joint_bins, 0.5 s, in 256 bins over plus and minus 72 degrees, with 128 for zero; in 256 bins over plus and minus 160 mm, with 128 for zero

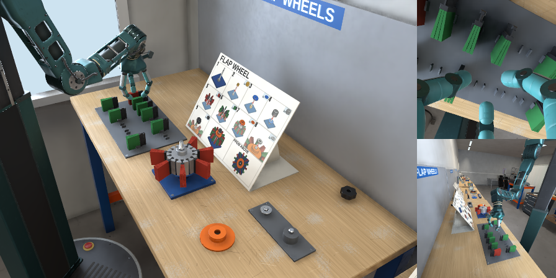R joints -76 12 93 34 -84 123, 119 406 119, -1 0 -100, 71 -71 -1, 40, tips 0 -29 152, 25 14 152, -24 14 152. Torso joints 831. Base. Camera 833 -650 765, -31 77 -56, 93 37 0

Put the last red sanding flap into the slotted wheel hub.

109 157 68 130 156 114 69 128 128 128 128 128 128 128 128 128 128 128 128 128
